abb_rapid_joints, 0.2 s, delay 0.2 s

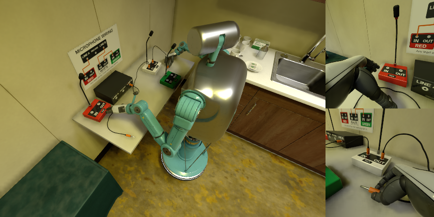R joints 30 51 -13 51 102 -68 -39, 482 -454 14, -12 53 -84, 98 22 0, 3, tips 16 31 124, 17 55 126, 6 43 72. L joints 5 12 -7 130 -11 -73 73, 499 251 132, 56 -32 -76, -63 -77 -14, 96, tips 15 12 123, 21 -106 124, 4 -106 125. Torso joints 314. Base. Camera -10 675 960, 25 -55 -80, -88 -47 6
T_ROB_R: MoveAbsJ [29.8,50.6,-13.5,51.2,102.0,-67.8,-38.9], vmax, fine, tool0;
T_ROB_R: g_MoveTo 3.2;
T_ROB_R: Set_thumb [16.5,30.9,124.2];
T_ROB_R: Set_index [16.8,55.0,125.7];
T_ROB_R: Set_middle [6.3,43.3,71.9];
T_ROB_L: MoveAbsJ [5.2,12.3,-6.7,130.1,-11.4,-73.4,73.0], vmax, fine, tool0;
T_ROB_L: g_MoveTo 96.0;
T_ROB_L: Set_thumb [15.2,12.0,123.1];
T_ROB_L: Set_index [21.2,-105.7,124.2];
T_ROB_L: Set_middle [4.1,-106.2,125.3];
Set_torso [314.0];
Set_base [0.0,0.0,0.0];

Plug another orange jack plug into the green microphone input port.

T_ROB_R: MoveAbsJ [25.6,52.3,-11.2,56.8,103.1,-65.6,-39.5], vmax, fine, tool0;
T_ROB_R: g_MoveTo 0.2;
T_ROB_R: Set_thumb [17.4,52.0,117.2];
T_ROB_R: Set_index [20.0,33.8,116.6];
T_ROB_R: Set_middle [6.3,43.3,68.0];
T_ROB_L: MoveAbsJ [5.1,12.3,-6.7,130.2,-11.4,-73.4,73.0], vmax, fine, tool0;
T_ROB_L: Set_index [21.2,-105.6,124.3];
T_ROB_L: Set_middle [4.1,-106.1,125.3];
Set_base [0.1,-0.1,0.0];
